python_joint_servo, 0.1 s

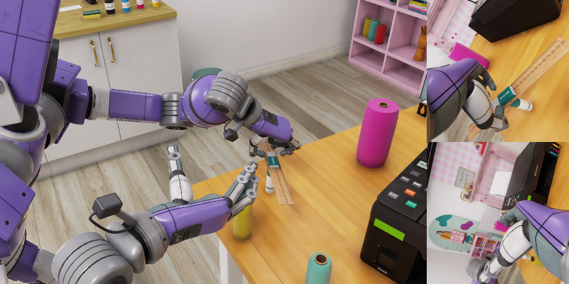R joints 59 47 13 128 -91 60 -78, 472 -170 319, 13 98 14, 96 -9 -26, 96, tips 15 -12 123, 21 106 124, 4 106 125, -13 107 122. L joints 98 21 -47 98 26 -114 38, 597 122 103, -2 26 -97, -100 -5 0, 20, tips 17 -22 107, 17 -72 108, 6 -43 73, -10 -40 65. Torso joints 372. Camera 498 -625 674, -4 82 -58, 100 2 -4
right.servo_j([1.025, 0.828, 0.219, 2.234, -1.592, 1.047, -1.358])
right.gripper.move(0.096)
right.move_thumb(0.015, -0.012, 0.123)
right.move_index(0.021, 0.106, 0.124)
right.move_middle(0.004, 0.106, 0.125)
right.move_ring(-0.013, 0.107, 0.122)
left.servo_j([1.708, 0.358, -0.814, 1.715, 0.455, -1.985, 0.665])
left.gripper.move(0.020)
left.move_thumb(0.017, -0.022, 0.107)
left.move_index(0.017, -0.072, 0.108)
left.move_middle(0.006, -0.043, 0.073)
left.move_ring(-0.010, -0.040, 0.065)
torso.move(0.372)

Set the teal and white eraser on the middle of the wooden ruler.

right.servo_j([1.021, 0.827, 0.220, 2.236, -1.593, 1.047, -1.359])
left.servo_j([1.762, 0.434, -0.833, 1.840, 0.554, -2.004, 0.753])
left.gripper.move(0.026)
left.move_thumb(0.016, -0.017, 0.108)
left.move_index(0.016, -0.077, 0.109)
left.move_middle(0.006, -0.044, 0.073)
left.move_ring(-0.010, -0.041, 0.065)
